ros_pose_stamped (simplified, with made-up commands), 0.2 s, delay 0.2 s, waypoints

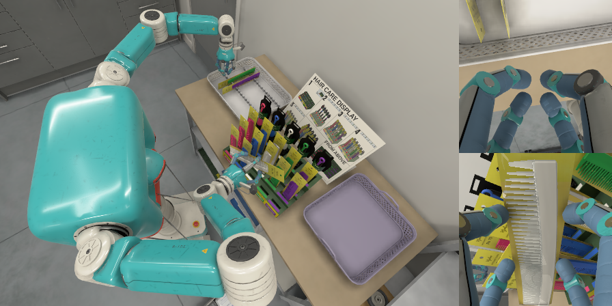R 453 -58 276, 82 51 -28, -38 11 -92, 61, tips 0 -38 123, 38 0 123, 0 37 123, -37 0 123. L 483 488 187, -3 -15 -99, 86 -51 5, 16, tips 0 15 123, 14 0 123, 0 -14 123, -15 0 123. Base. Camera 276 -353 981, 14 44 -89, 97 -23 4
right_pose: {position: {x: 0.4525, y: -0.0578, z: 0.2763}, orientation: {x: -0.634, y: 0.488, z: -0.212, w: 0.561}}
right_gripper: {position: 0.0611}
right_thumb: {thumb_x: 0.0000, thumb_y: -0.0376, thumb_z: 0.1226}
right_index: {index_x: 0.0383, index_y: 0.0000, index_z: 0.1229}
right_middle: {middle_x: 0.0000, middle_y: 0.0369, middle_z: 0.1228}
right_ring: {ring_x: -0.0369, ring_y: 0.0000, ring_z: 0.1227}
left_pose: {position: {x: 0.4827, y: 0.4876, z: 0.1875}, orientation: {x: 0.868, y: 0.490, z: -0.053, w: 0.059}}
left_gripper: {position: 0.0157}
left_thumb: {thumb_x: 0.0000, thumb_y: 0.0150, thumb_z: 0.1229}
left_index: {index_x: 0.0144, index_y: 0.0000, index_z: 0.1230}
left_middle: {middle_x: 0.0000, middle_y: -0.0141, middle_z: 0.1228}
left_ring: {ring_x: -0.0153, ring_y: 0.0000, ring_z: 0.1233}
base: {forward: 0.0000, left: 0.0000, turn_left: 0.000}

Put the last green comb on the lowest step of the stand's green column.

right_pose: {position: {x: 0.4539, y: -0.0582, z: 0.2350}, orientation: {x: -0.713, y: 0.201, z: -0.499, w: 0.450}}
right_gripper: {position: 0.0464}
right_thumb: {thumb_x: 0.0000, thumb_y: -0.0156, thumb_z: 0.1152}
right_index: {index_x: 0.0060, index_y: 0.0000, index_z: 0.1101}
right_middle: {middle_x: 0.0010, middle_y: 0.0060, middle_z: 0.1108}
right_ring: {ring_x: -0.0065, ring_y: 0.0000, ring_z: 0.1105}
left_pose: {position: {x: 0.4933, y: 0.5633, z: 0.1130}, orientation: {x: 0.843, y: 0.537, z: -0.004, w: 0.007}}
left_gripper: {position: 0.0159}
left_thumb: {thumb_x: 0.0000, thumb_y: 0.0157, thumb_z: 0.1226}
left_index: {index_x: 0.0146, index_y: 0.0000, index_z: 0.1231}
left_middle: {middle_x: 0.0000, middle_y: -0.0143, middle_z: 0.1229}
left_ring: {ring_x: -0.0147, ring_y: 0.0000, ring_z: 0.1228}
base: {forward: -0.0008, left: 0.0000, turn_left: 0.000}
